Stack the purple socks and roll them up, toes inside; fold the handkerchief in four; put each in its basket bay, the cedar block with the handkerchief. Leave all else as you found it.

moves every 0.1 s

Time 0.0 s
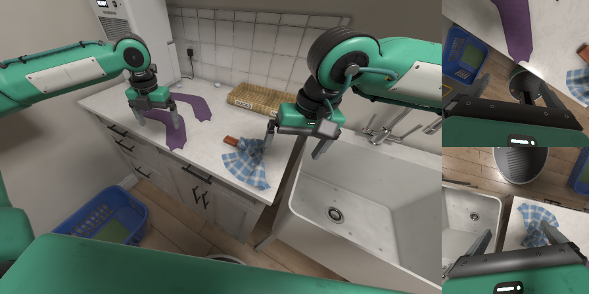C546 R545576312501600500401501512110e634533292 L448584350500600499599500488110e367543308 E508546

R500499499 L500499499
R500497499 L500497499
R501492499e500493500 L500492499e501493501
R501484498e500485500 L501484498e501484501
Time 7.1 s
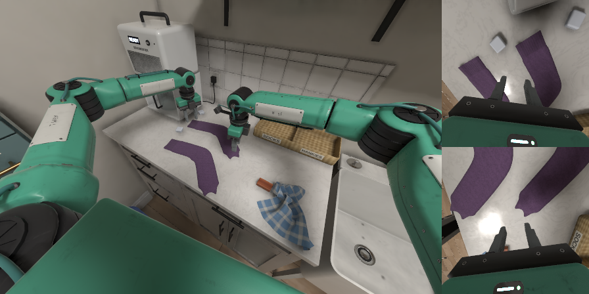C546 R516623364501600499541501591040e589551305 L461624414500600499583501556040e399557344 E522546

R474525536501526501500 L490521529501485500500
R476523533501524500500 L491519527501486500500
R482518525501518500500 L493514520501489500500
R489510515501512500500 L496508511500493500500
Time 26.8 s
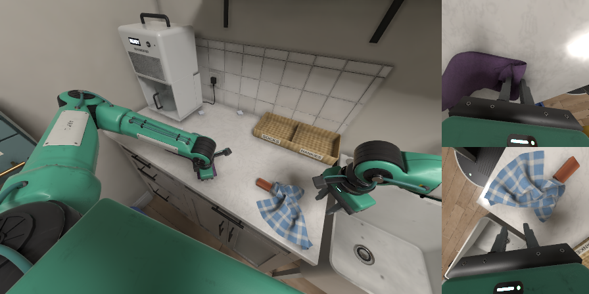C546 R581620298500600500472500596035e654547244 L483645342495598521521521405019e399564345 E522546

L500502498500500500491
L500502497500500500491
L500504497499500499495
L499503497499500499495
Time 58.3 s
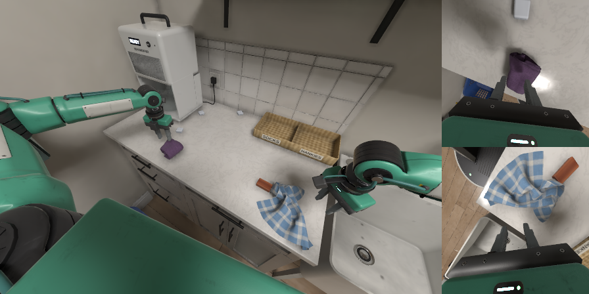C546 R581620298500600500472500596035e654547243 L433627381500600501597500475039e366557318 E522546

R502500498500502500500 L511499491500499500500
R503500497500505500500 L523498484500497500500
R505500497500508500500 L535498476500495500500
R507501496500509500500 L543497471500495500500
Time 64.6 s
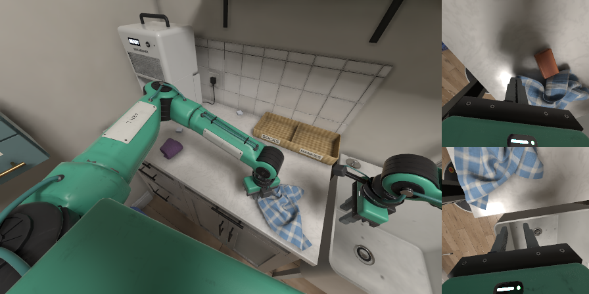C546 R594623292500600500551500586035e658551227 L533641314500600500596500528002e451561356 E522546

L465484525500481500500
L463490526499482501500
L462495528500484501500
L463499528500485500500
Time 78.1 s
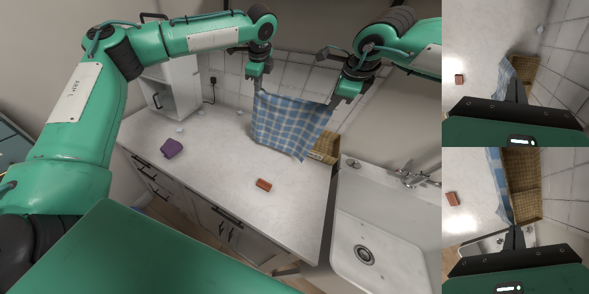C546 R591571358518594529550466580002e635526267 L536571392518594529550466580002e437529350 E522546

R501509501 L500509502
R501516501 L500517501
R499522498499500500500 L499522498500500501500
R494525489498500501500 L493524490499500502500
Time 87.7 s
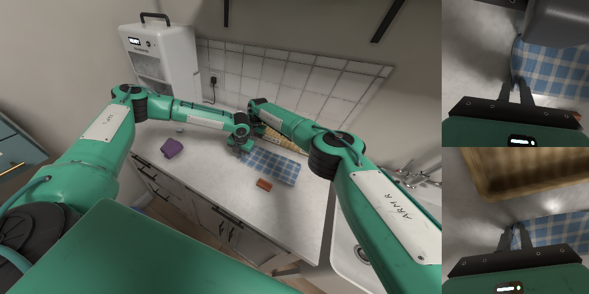C546 R540647389500599488584494446019e569571309 L524646368510599506584494446020e430564355 E522546

R504500495497500497491 L505501496498500497490
R504500495498500498491 L505501496498501497490
R503500496499500499495 L505501496498501498495
R503499497500500499495 L503499498499500499495
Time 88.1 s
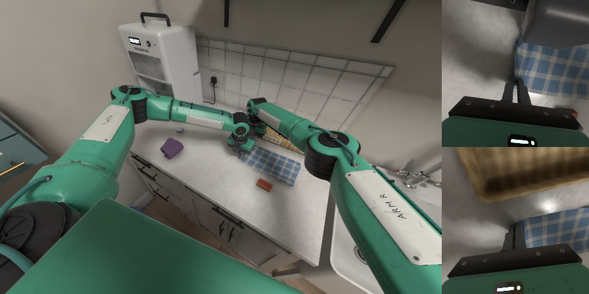C546 R541646389502599486584490446003e567572309 L525646367513599504583491445010e430565355 E522546

R501497497 L503497498500500499495
hold
hold
hold
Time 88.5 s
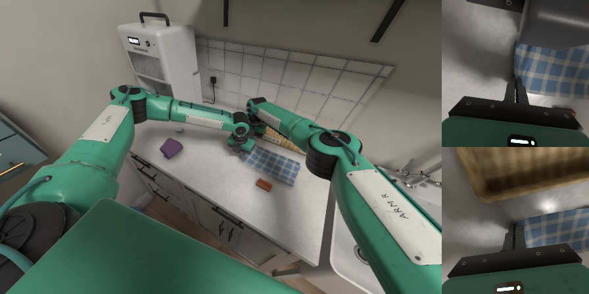C546 R541646388503599486584490446003e567571309 L525646367514599504583490445003e429565354 E522546

hold
hold
R503492497502500502500 L502493497500500502500
R505484495504500503500 L504485495501500504500e512489502
R511474492506500505500 L511474492502500506500
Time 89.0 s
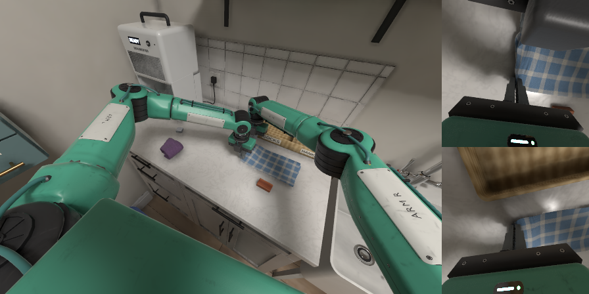C546 R542643388501599488584493446003e575568308 L526643366511599504583493445003e432562354 E522546

R515466489506500506500 L516466488503499508500
R519462486505500506500 L519463486503499507500
R519464485504500505500 L519465486502500506500e528479500
R514473488 L515474488501500504500e523482499
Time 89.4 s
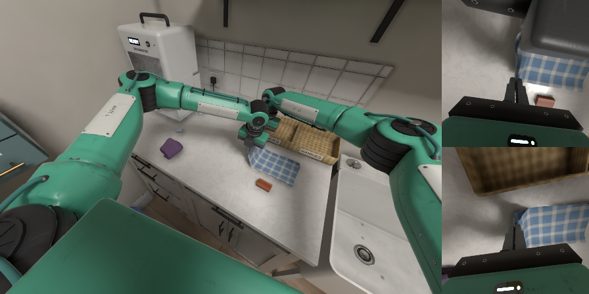C546 R549628383493600496584504446003e596557303 L533628361501600508584504446003e442553355 E522546

R509483492501500502500 L510484492501500502500e516490499
R504492496 L504493496e506499500
Le504500500
hold
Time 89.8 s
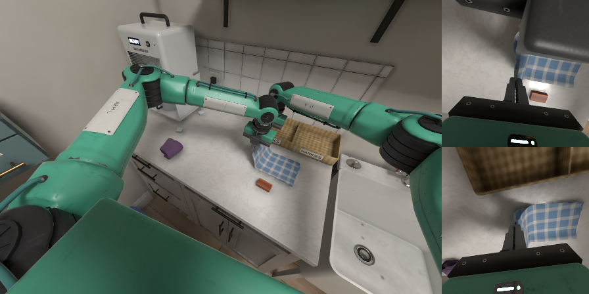C546 R551624381491600497584506446003e600555301 L536624359499600509584506446003e446549355 E522546

hold
hold
hold
R505497496501501501500 L504497495501500501500
R510494492501501502500 L510494491502500502500
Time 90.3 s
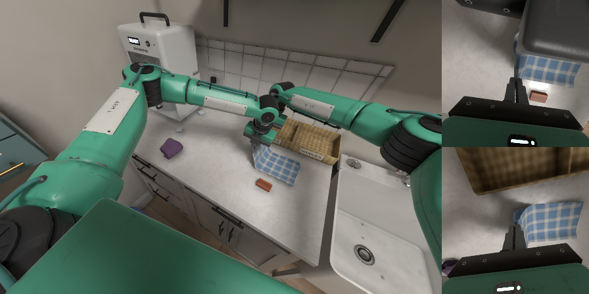C546 R552624381491600498584507446003e602554300 L537624359499600509584506446003e447549355 E522546

R519490485502500503500 L520491484502500503500
R526489479503500505500 L527489479503499505500
R531492476504500506500 L531492476504499506500
R533498476504500506500e540500472 L533498474504500507500
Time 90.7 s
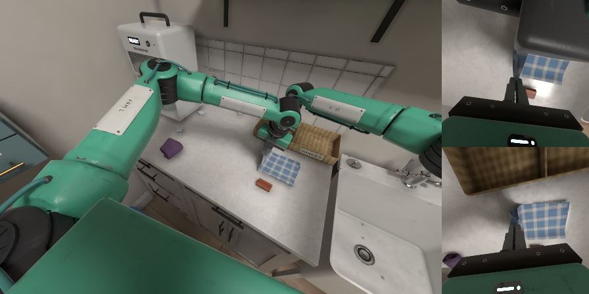C546 R562620373484599502583514446003e617553292 L547620351492599514583514447003e461546353 E522546

R532507477505500507500 L532507475505500507500
R530514478505500507500 L531515476505500506500
R528521479504500506500 L528521478504500506500
R526524481503500506500 L526524480504499506500e547512481
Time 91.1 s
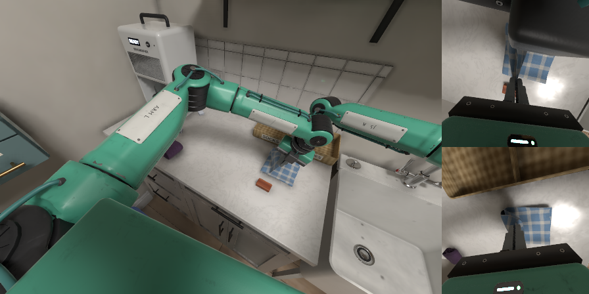C546 R575627364474596509581526447003e633557279 L560627342482596520581526448003e482549348 E522546

R522527483503501506500 L522527482504499506500e541515481
R518528486504501505500 L519527485504500505500e535519482
R513526490503500504500 L513526489503500504500e526519485
R509521492502500503500 L508522492502500503500
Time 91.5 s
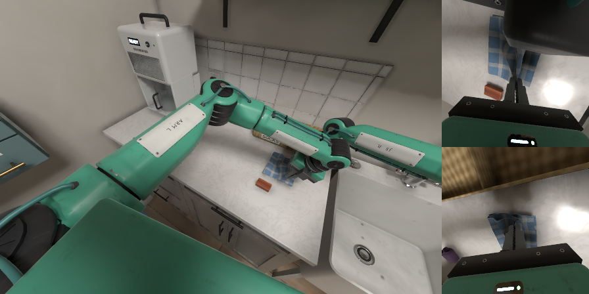C546 R583637359467594513578535448003e641566269 L569637336474593525579535450003e498556340 E522546

R505514496 L504515495
R502509497501500500521 L502508497501500500521
L500503498
R499500499500500500500
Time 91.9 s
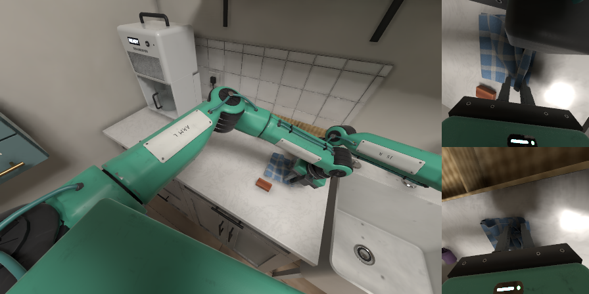C546 R586643357465593515577537449024e642568266 L571643334472592526579538451024e501559338 E522546

hold
hold
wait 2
L498499500
R497499500 L497499500
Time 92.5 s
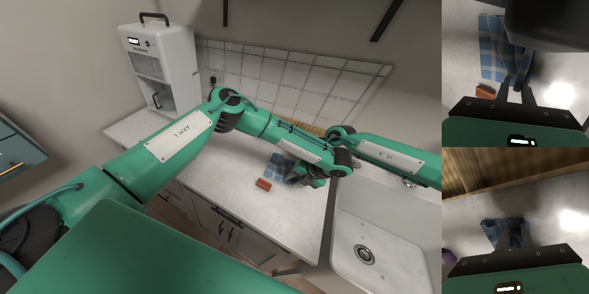C546 R586643357465593514577537449024e642568267 L571643334472592526579538451024e501559338 E522546

R496499501 L497499500
hold
hold
hold
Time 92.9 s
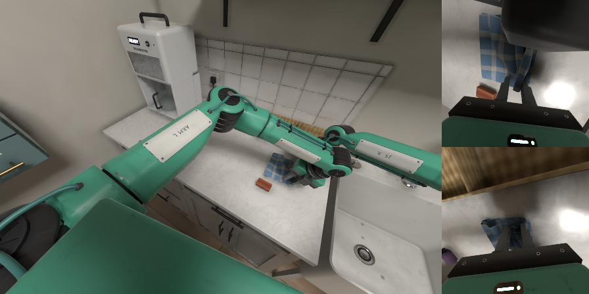C546 R585643357465593514577537449024e642568267 L571643334472592526579538451024e501559338 E522546

R502498496499500498500 L502498497499500498500
R506495494497500495504 L506496495497500495503
R511489491494500491500 L511489492494501491500
R513483490491499487516 L512482490491501487516
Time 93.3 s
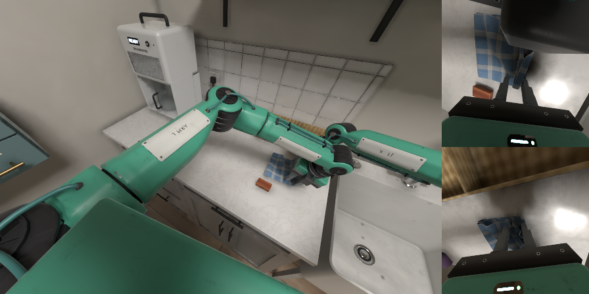C546 R587642356470595511579532447028e641565268 L573642333477594523580532450027e499559339 E522546

R510478492491499486500 L503477495491501486500
R504478495492500487500 L489475501492501488500e466490519
R500484498495500492500 L474477508495500492500
R499492499497499496500 L462482512497500496500
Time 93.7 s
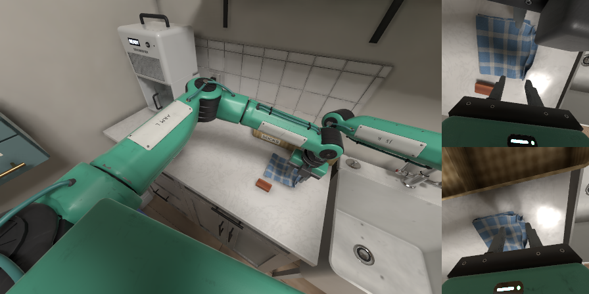C546 R592634353489599499583509446044e638557272 L570632333496599511584509446044e485555347 E522546

L455487514
R499498500 L452490516500499500512e454492514
L449493517e450492512
L448495517500499499518e447495510
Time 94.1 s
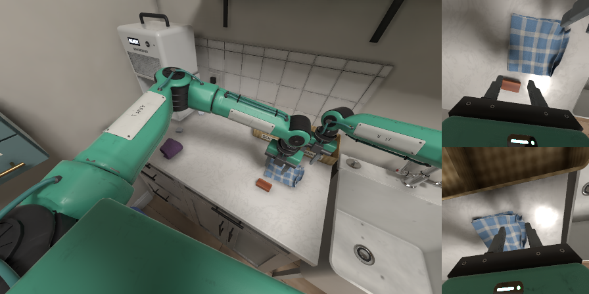C546 R592633353490599498584507446044e638556273 L550627339498599511584508447056e463551354 E522546

R498499499 L447497517500498499500e446498507
L447497518500498499510e447497503
R498499498 L448498517e447498500
R498498498501501500500 L447497517500498500510e445499497
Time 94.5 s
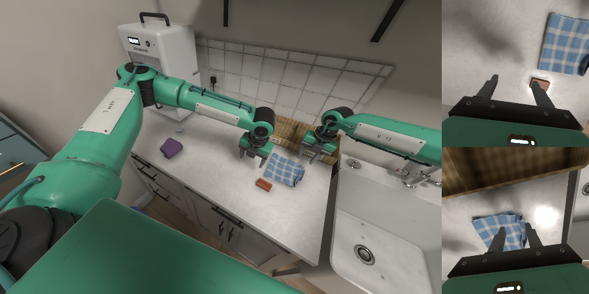C546 R592633353490599498584507446044e638556273 L528626347500599510585506448075e439549355 E522546

R497499497501501499500 L447497517500498499500e443502494
R497499497501500499503 L448497518500498499510e445500490
R496498497502500499500 L447498518500498499500
R496499496502500499500 L447498517500498500505
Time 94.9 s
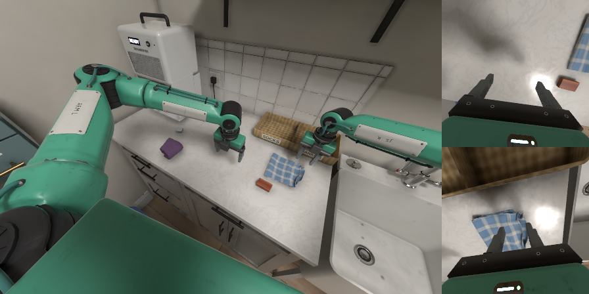C546 R591633352491600500584507446047e639555272 L505625355501599510587504451095e414549350 E522546

R494497494503500498500 L448497517500498500500
R493498493503500497504 L448497517499498499505e453503478
R491498493503500497500 L448497517e453501475
R491498492504500498500 L448497517500498499503e456503473
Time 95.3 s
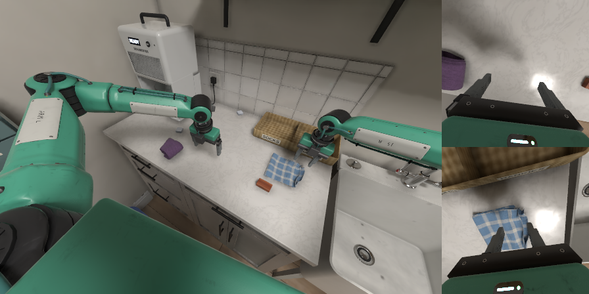C546 R588632350495600504584507446051e639554271 L482625362503600509588502453105e391551340 E522546

R492498492504500498500 L448498517e459507472
R492498492504500497500 L448497517500498500500e462507471
R492498493503500497500 L448497517500498500500e467504471
R492498493503500497500e498496502 L449497516500498499500
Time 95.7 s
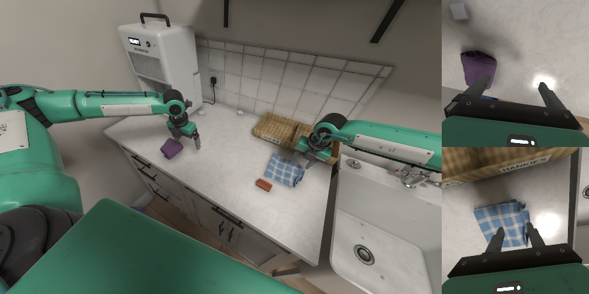C546 R584631347499599510584507446051e640552270 L459624370504600509590500455108e374553326 E522546

R493498493503501498500e497494503 L451497516
R493498493503501498500 L454497515500498500500
R495499494502500499500 L465497511
R498499496502500499500 L479498506501499500500
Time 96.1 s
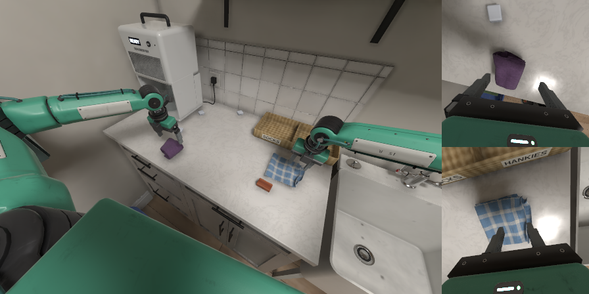C546 R581631345502599514584506446051e640550270 L442623376505599509591499457108e365556316 E522546

R500499498 L491499502
L498498500500500500500
hold
hold
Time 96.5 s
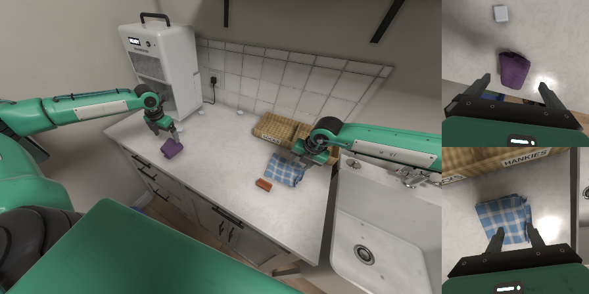C546 R581631344502599515584506446051e640550270 L438623377506599509591499458108e363556314 E522546

hold
hold
R502500498 L502499498
R503500498 L503499497
hold
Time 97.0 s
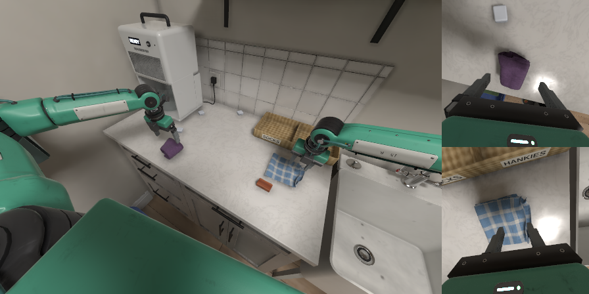C546 R581631344502599515584506446051e640550270 L438623377506599509591499458108e363556314 E522546

hold
hold
R503509498501499498508
R507521497503499496515
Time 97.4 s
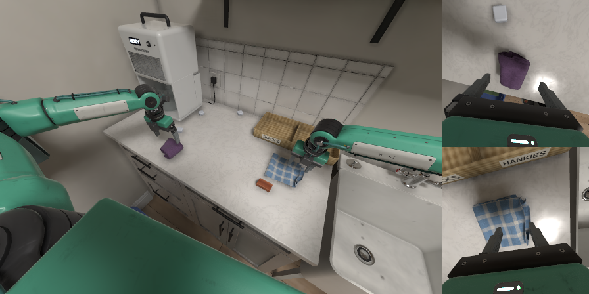C546 R582634344504599516585505447066e641551270 L438623377506599509591499458108e364556314 E522546

R509528496504499495500
R509529496504499495500
R505523497
R501516499501500499492
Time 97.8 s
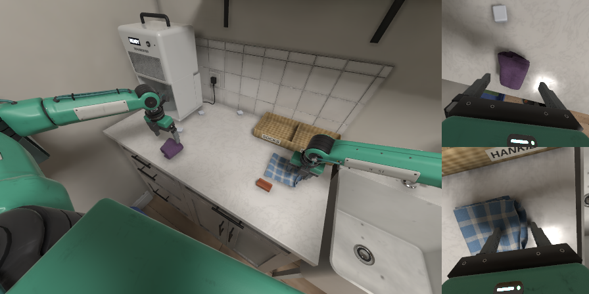C546 R585645343509597520585503448065e641556270 L438623377506599509591499458108e363556314 E522546

R498507501
R496502501501500501487
R495501503
R495500503501500502490
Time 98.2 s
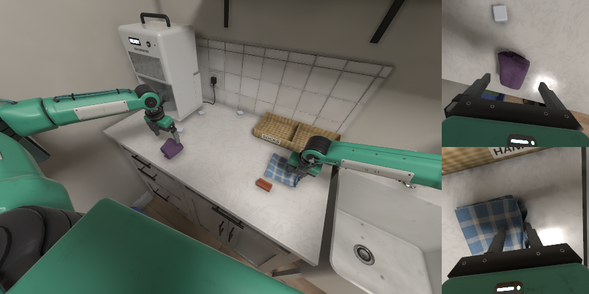C546 R583646345508597521585504448035e640558272 L438623377506599509591499458108e363556314 E522546

R494500504501500502490
R494500503502500503490e498501503
R494501503503499504490 Le501501502
R495501502503499504490
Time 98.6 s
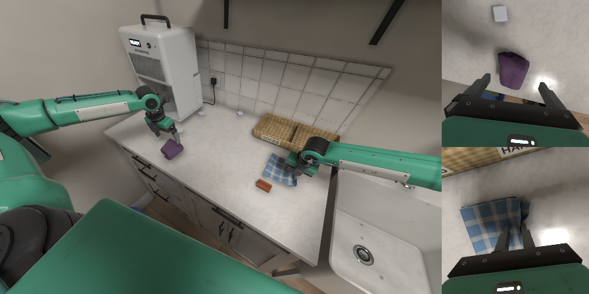C546 R581648346505597524585509448025e640559272 L438624377506599509591499458108e364557314 E522546

R497501500502499504490
R499501501502499503493
R500499500501500502492
R500497499
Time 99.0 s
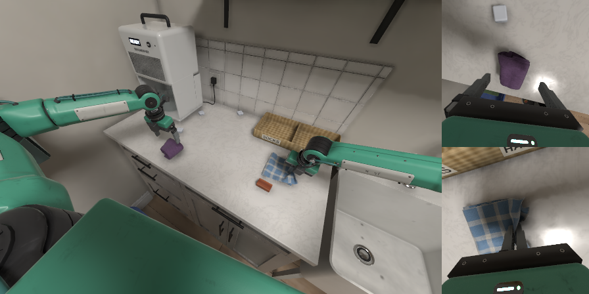C546 R580646347500597525585513449005e641560271 L438623377506599509591499458108e363557314 E522546

R500497499501500500495
Re499497501
hold
hold
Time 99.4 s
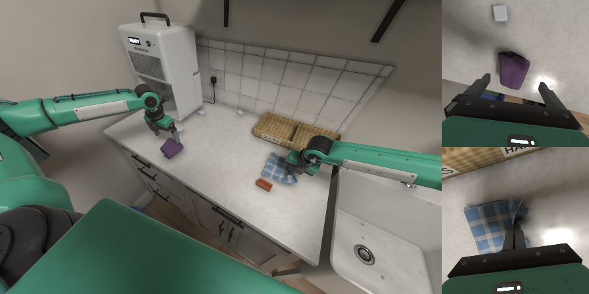C546 R580645347501596526585513449002e641558270 L438623377506599509591499458108e363557314 E522546

hold
hold
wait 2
R501498499497500500510
R501496499494500500522
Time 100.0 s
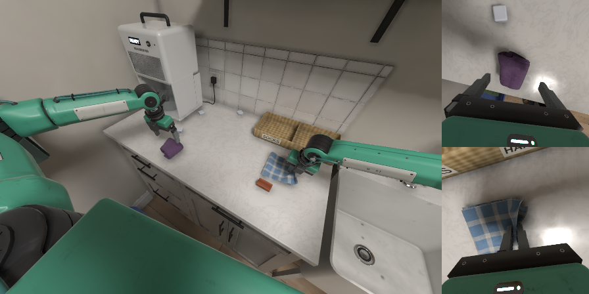C546 R580645347501597523585512449021e640558271 L438623377506599509591499458108e363557314 E522546

R499494499493499500500
R499494499492499500523
R498495499493498499500
R498496500494498499509
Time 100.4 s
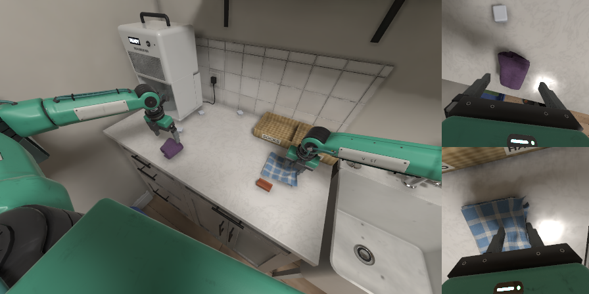C546 R579643347501599512586505450055e638557274 L438623377506599509591499458108e363557314 E522546

R499497499496499499500
R500500499497499500500
R501509499
R501516499500500500500
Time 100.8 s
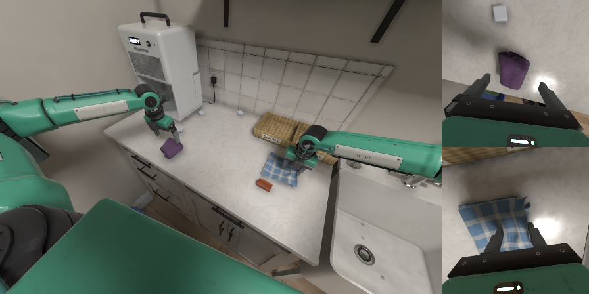C546 R579645347501600508587503451054e636557276 L438623377506599509591499458108e363557314 E522546

R501512499
hold
hold
hold
R499503500501500501493
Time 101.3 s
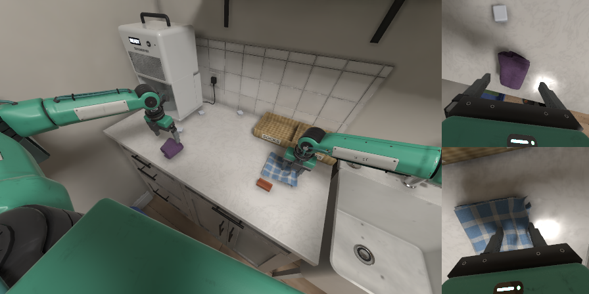C546 R579647347502600509587503451054e636559277 L439623377506599509591499458108e364557314 E522546

R497503501501500501490
R495503502501500502490
R494503502501500502490
R493503502502500503490
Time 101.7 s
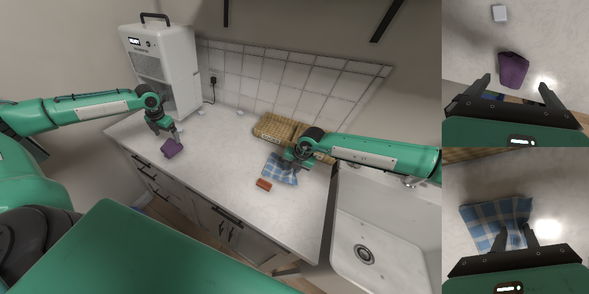C546 R578647348501600509587504450036e635559278 L438623377506599509591499458108e363557315 E522546

R494503502503500504490
R494503502503499505490
R493503503504499505490e502503498
R494503502503500504490
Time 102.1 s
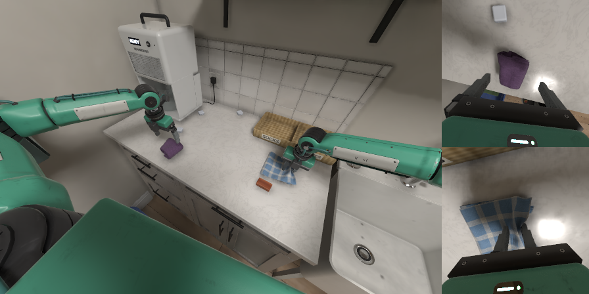C546 R576646349496599512587509451026e636560277 L438623377506599509591499458108e363557315 E522546

R495503502502500503490
R497501500501500502491
R498498500501500502491
R500498499501500501495
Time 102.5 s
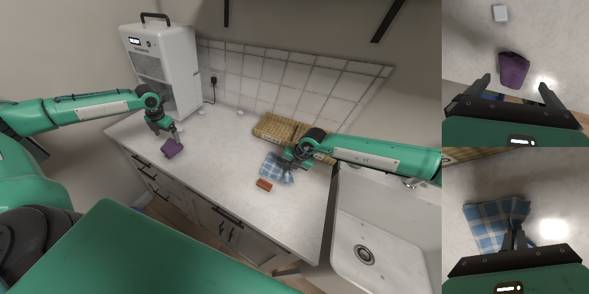C546 R575646349494599513586511451007e636560276 L438623377506599509591499458108e363557314 E522546

R501498498
hold
hold
hold
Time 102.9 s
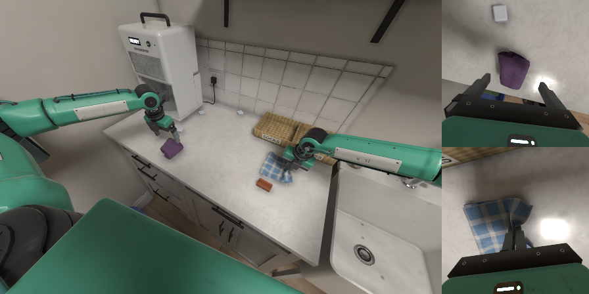C546 R575646349494599513586512451004e637560275 L438623377506599509591499458108e363557314 E522546

R501499499500500500490
R500497499500500499500
R498481500497500494500
R495467501494500490500
